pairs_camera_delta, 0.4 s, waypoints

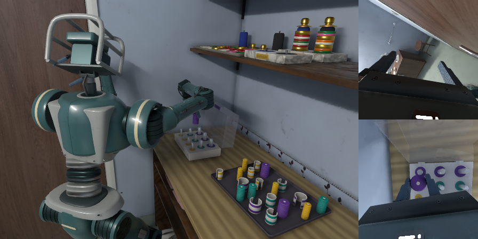R 105 -28 1422, 36 78 52, 49 32 -81, 37. L -567 -220 1143, -88 48 -5, 34 68 65, 110. Base. Camera 667, 1 -93 -36

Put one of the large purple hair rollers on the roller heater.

R: position x=+24 y=+19 z=+18 rotation rx=+0.1 ry=-0.1 rz=+0.0 grip=-4 | L: position x=+0 y=+0 z=+0 | base forward=+0 left=+0 turn_left=+0.0
